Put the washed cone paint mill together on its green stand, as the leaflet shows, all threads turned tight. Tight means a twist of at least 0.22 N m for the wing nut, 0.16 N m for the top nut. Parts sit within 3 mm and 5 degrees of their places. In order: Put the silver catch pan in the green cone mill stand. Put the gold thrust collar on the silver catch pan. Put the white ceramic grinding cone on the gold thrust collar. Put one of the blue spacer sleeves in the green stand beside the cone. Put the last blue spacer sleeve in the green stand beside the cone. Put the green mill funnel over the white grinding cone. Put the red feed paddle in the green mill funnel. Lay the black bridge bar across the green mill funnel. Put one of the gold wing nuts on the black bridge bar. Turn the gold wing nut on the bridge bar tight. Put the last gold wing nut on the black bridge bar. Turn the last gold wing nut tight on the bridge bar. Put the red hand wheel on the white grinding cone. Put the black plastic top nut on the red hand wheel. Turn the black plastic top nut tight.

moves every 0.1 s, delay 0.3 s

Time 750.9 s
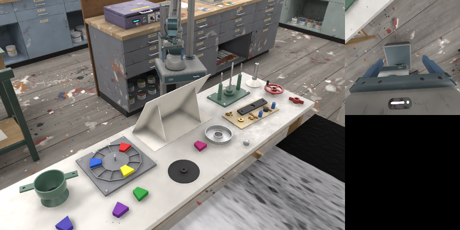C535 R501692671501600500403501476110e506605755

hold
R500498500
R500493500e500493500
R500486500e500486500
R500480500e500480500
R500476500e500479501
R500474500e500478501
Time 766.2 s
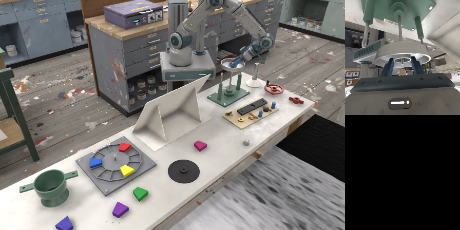C535 R588685638432569523468501405048e561591651

R500543500
R500542500
R500536500
R500528500
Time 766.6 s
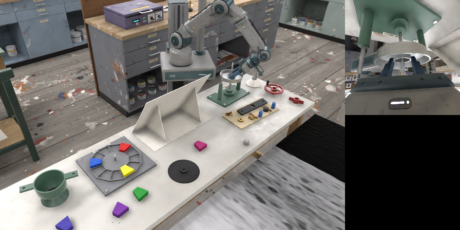C535 R588704638432569523468501405048e568600645

R500519500
R500512500
R500505499
hold
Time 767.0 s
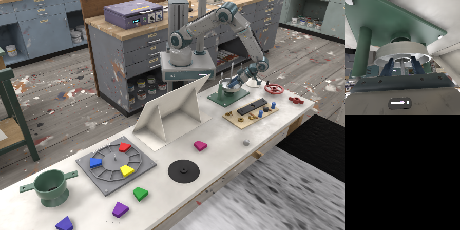C535 R588718638432569524468501405048e573609641

R500499500
hold
hold
hold
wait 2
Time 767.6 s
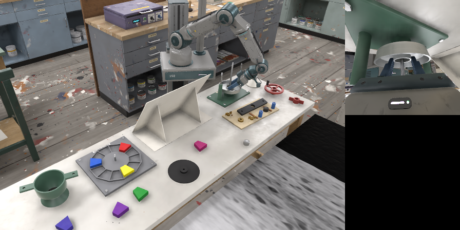C535 R588720638432570523468501405048e575611640

hold
R499502501
R499505502
R499507501
R500506500
R500504500
hold
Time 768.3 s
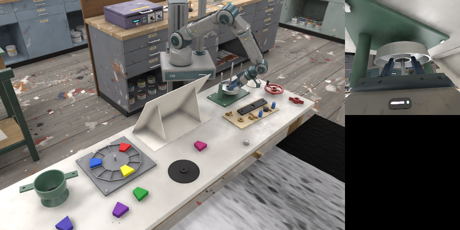C535 R588722638432570523468501405048e575611640

hold
hold
R500502500
R500505500
R500507500
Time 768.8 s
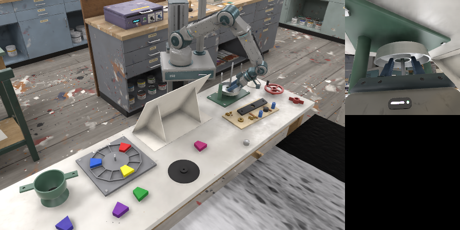C535 R588723638432570523468501405048e576613640

R500507500
R500504500
R500501500
hold
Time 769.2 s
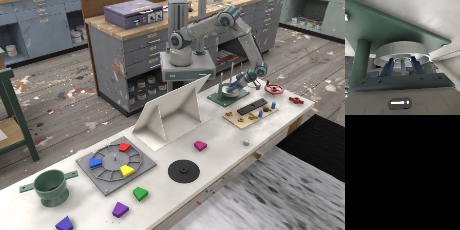C535 R588726638432570523468501405048e576614639

hold
R499501500500500499518
hold
hold
hold
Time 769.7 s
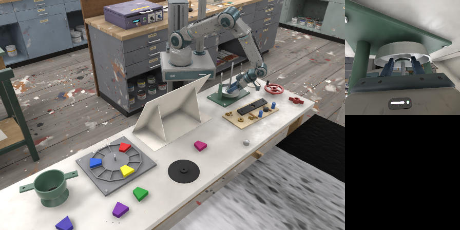C535 R588726638432570524468501405049e577615639

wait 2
R502486500
R504470499
R505455499
R505447498
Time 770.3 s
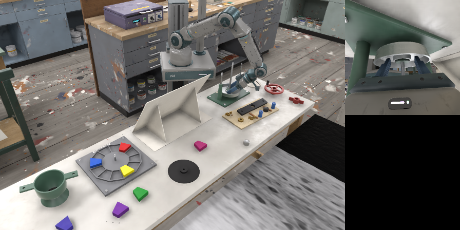C535 R588727638433570524468501405066e576615639

R506442498
R507441498
R507441498
R506443496
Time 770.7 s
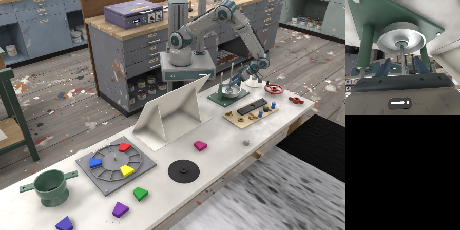C535 R590710638433570523468501405066e571605643

R504447488500499501500
R502455477500496501500
R501473465500490501500
R499494457500484501480
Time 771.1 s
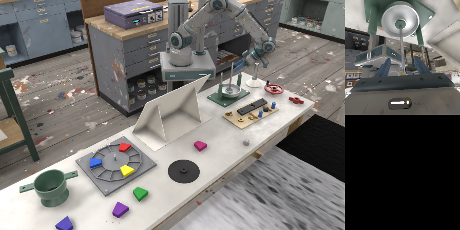C535 R593689637433570523468501405066e564594649

R499515453500480501500
R499530452500479501500
R498538452500479500500
R499541452500480500500e507522479
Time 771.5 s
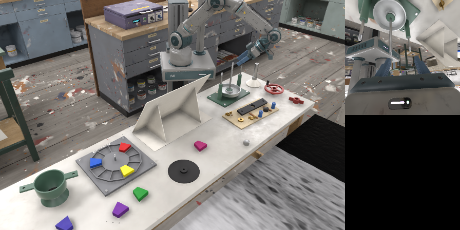C535 R594673626431570516478500403066e562593649

R499542453499480500500e507523479
R500543454499480500500
R501544455500480500500
R500544455500480500500
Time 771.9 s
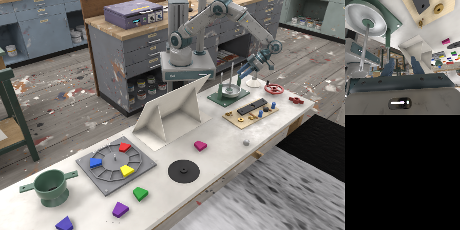C535 R593687604429570494510501400046e566602641

R500545455500480499500
R501544457500481499500
R501538465500486500500
R500531473499491500500
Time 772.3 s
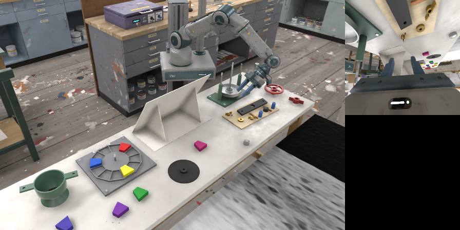C535 R594705586433570475536501407046e569612634

R500522481499495499500
R499514488
R500506494
hold
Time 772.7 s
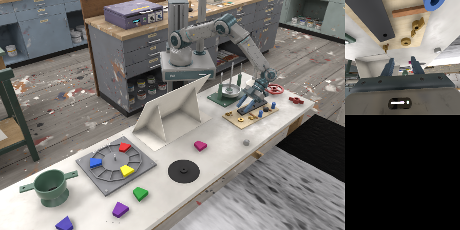C535 R594721571440570462554501416046e571622628

R500500500
hold
hold
hold
hold
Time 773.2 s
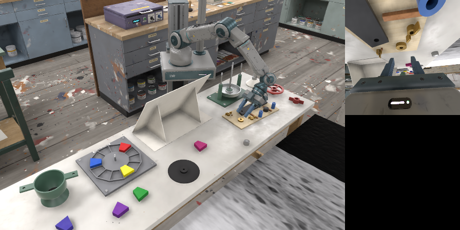C535 R594724568441571461555500417046e571625626

hold
R500510501
R500520501
R500523501
R500519500
R500511500
hold
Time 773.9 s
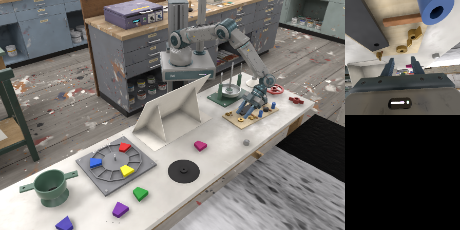C535 R594728568441571461555500417046e572627626

hold
R500499500500499500460
R500499500500499500460
R500500500500500500460
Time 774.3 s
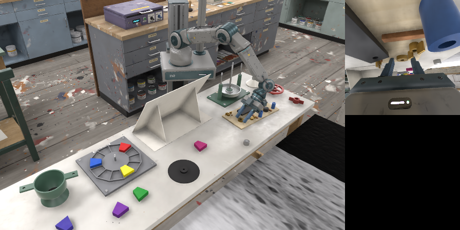C535 R594734568441571461555500417046e574631625

R500500500500500500490
R500500500500500500490
R499500500500500500490
hold
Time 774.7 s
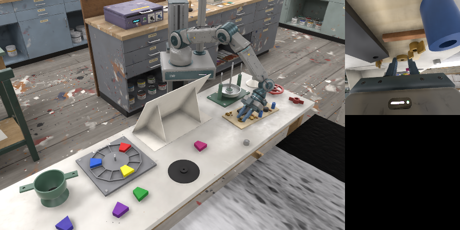C535 R594734568441571461556500417029e574631625

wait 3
R500485502
R499470507500501500500
R498459519500505500500
R496459531500509500500
R497458538500513500500e491470514
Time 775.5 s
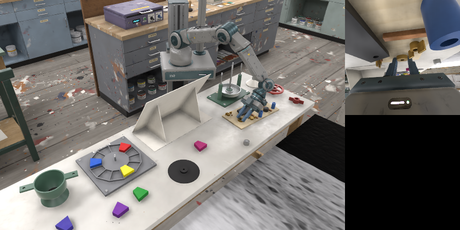C535 R594732568441571461556500417029e573629626

R496458541500516500500
R495459541501517500500
R496460542501518500500
R496460542500518501500
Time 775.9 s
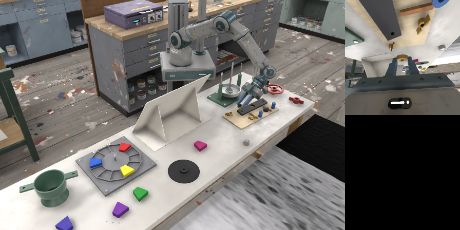C535 R593715579438571467547499412029e570616631

R497460542500518501500
R497461544501519500500
R497461544501519500500
R497462544500519500500
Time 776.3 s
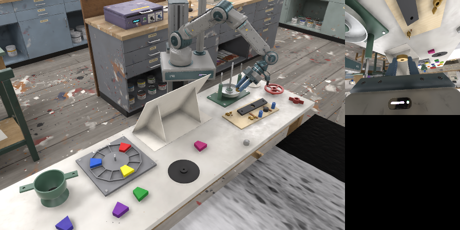C535 R591698596432571483524499403029e566605638

R497463545500519500500
R497468546501519500500
R497475545501519500500
R498489539500515500500
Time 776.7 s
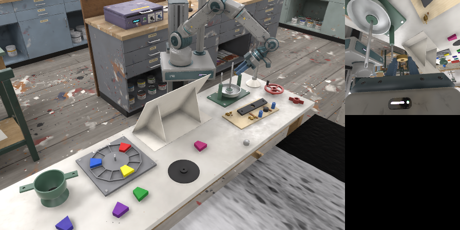C535 R590682614430571501498500400029e561595645

R499501531500511500500
R499508521501506500500
R500507513
R500504507500501500500
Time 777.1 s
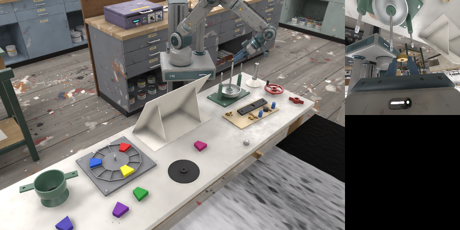C535 R588671631432571518474500404029e557588652

hold
hold
hold
hold
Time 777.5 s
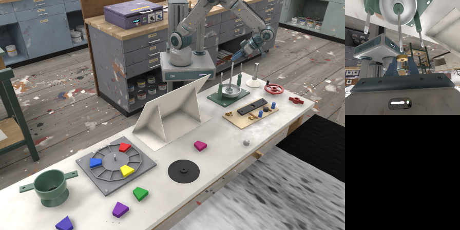C535 R588674638433571522468500405029e557587654

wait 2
R500504500
R500508500501500501500
R500510499
R501509499
R500510500
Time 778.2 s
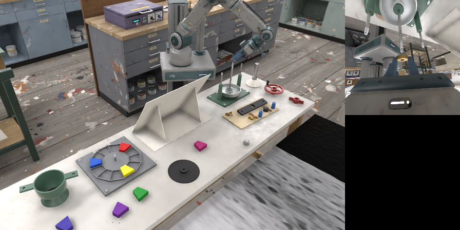C535 R588675638433571523468500405029e557587653

R500511500
R500511500
R500510500
R500507500
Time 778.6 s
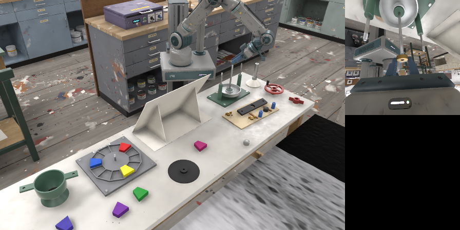C535 R588679638432570523468501405029e559590652

hold
hold
hold
R499514500
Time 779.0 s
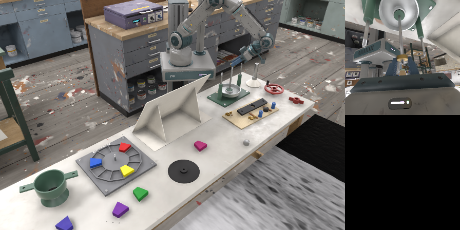C535 R588683638432570523468501405029e560591651

R499529500
R500537500
R500536500
R500536500
R500536500
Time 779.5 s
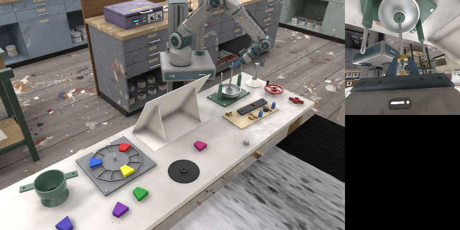C535 R588689638432570523468500405029e562593649

R500536500
R500536500500499499500
R500536500
R500533500
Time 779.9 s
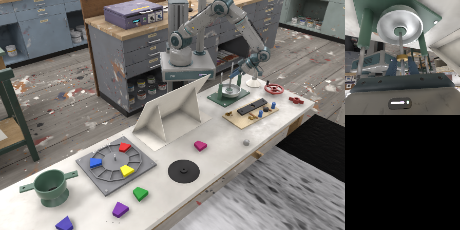C535 R588704638432570523468501405029e568601644

R500524500500500500500
R500515500
R500507500
hold
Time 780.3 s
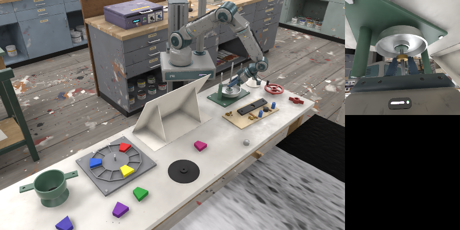C535 R588719638432570523468501405029e573610640

hold
R499502500500500500517
hold
hold
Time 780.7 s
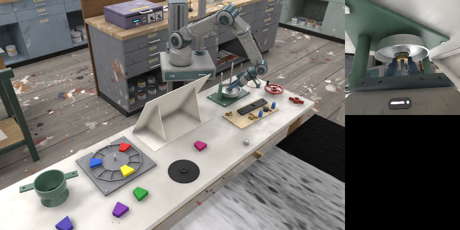C535 R588722638432570523468501405029e575612640

R500499500
hold
hold
hold
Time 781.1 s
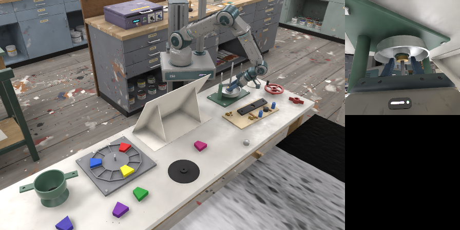C535 R588723638432570523468501405046e575613639

R502486500
R503471499
R505457499
R506449498
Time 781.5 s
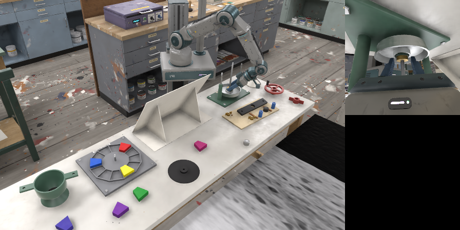C535 R588723638432570523468501405046e575612639

R507445498
R506444498
R506444498
R508445500500500500500
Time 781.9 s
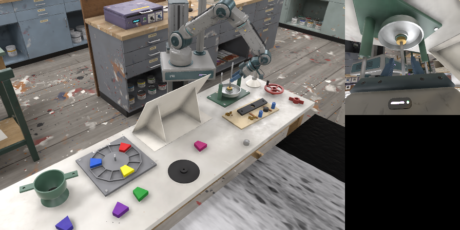C535 R591704637432570523469501405046e570603644

R514452508500500498500
R521463516499500495500
R527482523497499490500
R530499525495498485494
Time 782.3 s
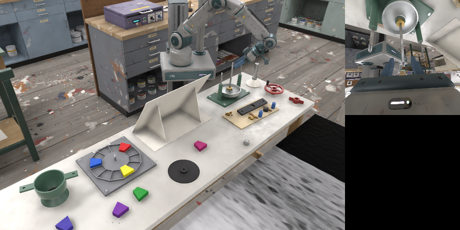C535 R594681637433571523469501405046e563594650

R531509527494497483500
R531512526494497482500
R531513527494497481500
R531513526495498481500
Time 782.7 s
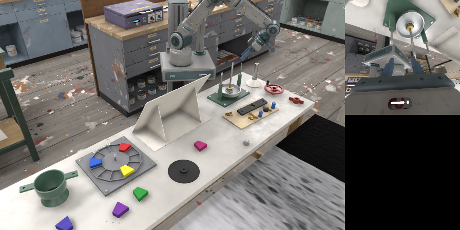C535 R605675646445582518471501404040e561588656

R532514526495497481500
R532515526495497481500
R532516527495497481500
R531516526496498482500
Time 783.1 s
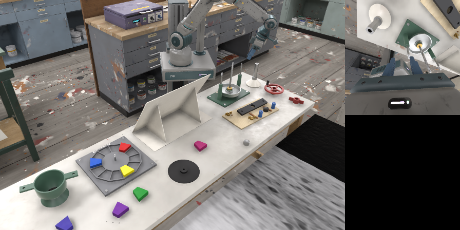C535 R618681658468594509474500403040e559585663

R528516523497498485500
R523515519498498489500
R515512514499499494500
R509508509
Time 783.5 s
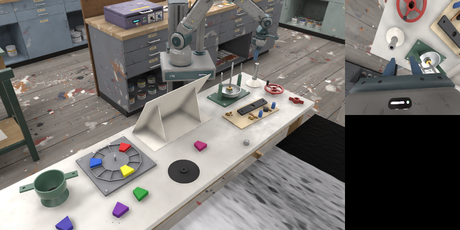C535 R631687669493600502478500403040e559583668

R504504504
hold
R500500500
hold
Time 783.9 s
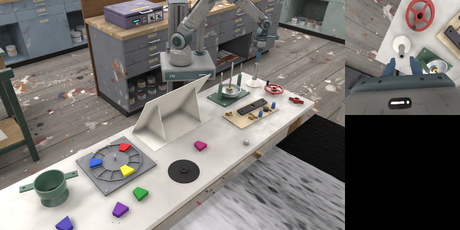C535 R637692674500600500479500402040e563584670

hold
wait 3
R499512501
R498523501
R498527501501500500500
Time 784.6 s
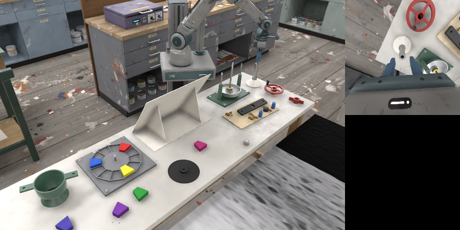C535 R637692674500600500479500402040e563585670

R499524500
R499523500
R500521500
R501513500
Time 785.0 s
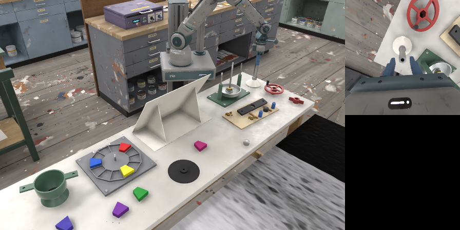C535 R637698675500600501479500402040e566587669

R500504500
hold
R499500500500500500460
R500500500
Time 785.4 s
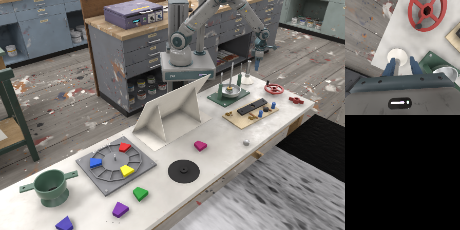C535 R637708675500600501479501402040e570590668

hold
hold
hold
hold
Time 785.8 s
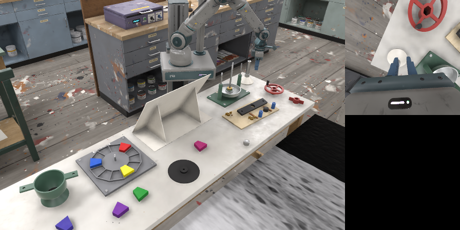C535 R637708675500600501479501402022e570590668

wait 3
R498499506500501500540
R497499512500502500540
R495499516500503500540
R494500515500503500521
R489500513500503499500
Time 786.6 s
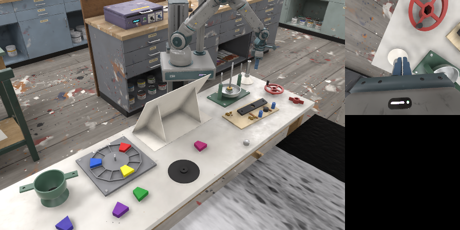C535 R636708676500600501478501403018e570590669

R484500511
R481499509500501500500
R481499507
R487500504
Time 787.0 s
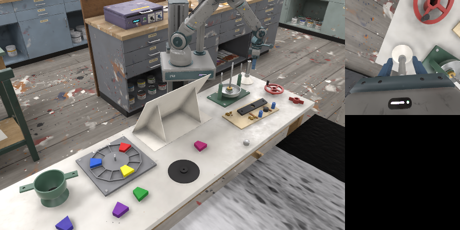C535 R633708682501600501474501404055e569588672

hold
hold
R500500499500500500460
R500500500500500500460
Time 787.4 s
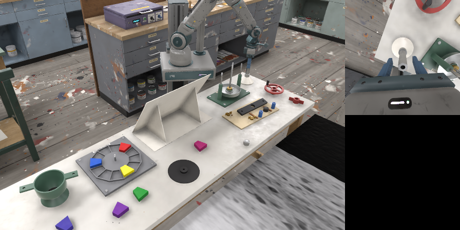C535 R626707685501600501473501404055e565585674

R500500500500500500460
R500500500500500500480
hold
hold
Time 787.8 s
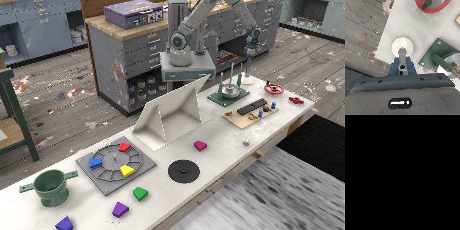C535 R626707684500600501473501404020e565585674

R499484499
R497467497
R493451492500499499500
R488443487500498499500
R487441484500497500500
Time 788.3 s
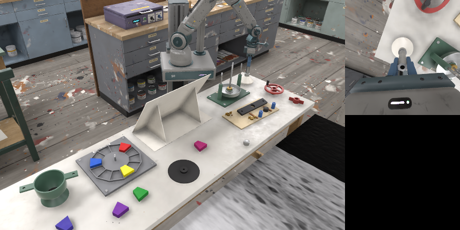C535 R626704684500600501473501404021e564584674

R487442483499496500500
R487444483499495499500
R487443483499494499500
R486443483499494499500
